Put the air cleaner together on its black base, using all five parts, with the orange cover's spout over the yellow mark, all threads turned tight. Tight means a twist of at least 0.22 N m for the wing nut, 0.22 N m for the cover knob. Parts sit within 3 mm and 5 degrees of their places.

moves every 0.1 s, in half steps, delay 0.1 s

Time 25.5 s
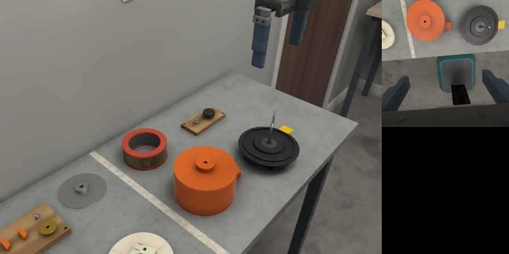C536 R545564389501600500567500574110e622483344

hold
B503500500
B512500500
B524500500
B533500500
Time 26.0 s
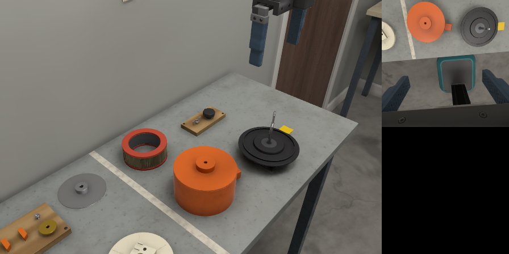C536 R542564392501600500567500574110e619483347

B539500500
B541500500
B539500500
B533500500
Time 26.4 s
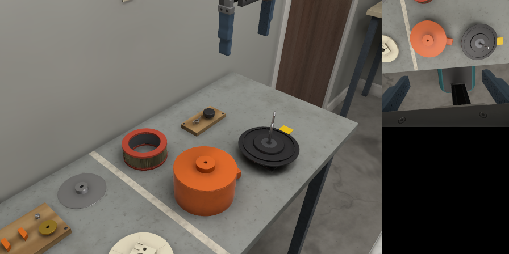C536 R528565404501600500567500574110e607483358

B524500500
B512500500
hold
hold
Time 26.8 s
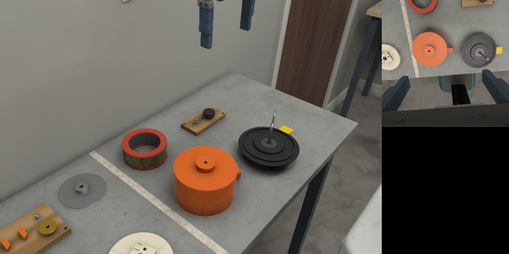C536 R525564407501600500567500574110e602483362

hold
hold
R483516503500500500460
R465536504500500503460
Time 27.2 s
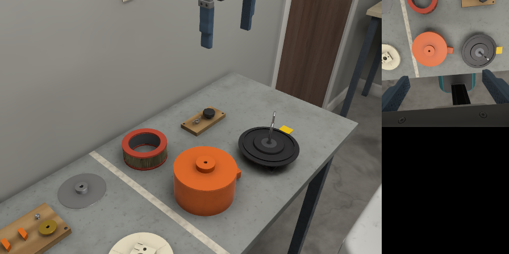C536 R524565407501600500567500574108e601483363

R439562510500500503460
R422578515500500500460
R414588516500500500460
R409592516500500500460
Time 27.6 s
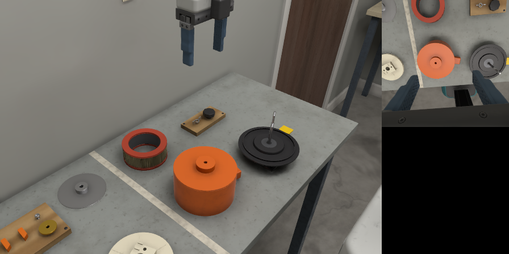C536 R509580410501600500567500574072e586489369

R411592514500500503466
R411594514
R411594514
R411596514500500500500
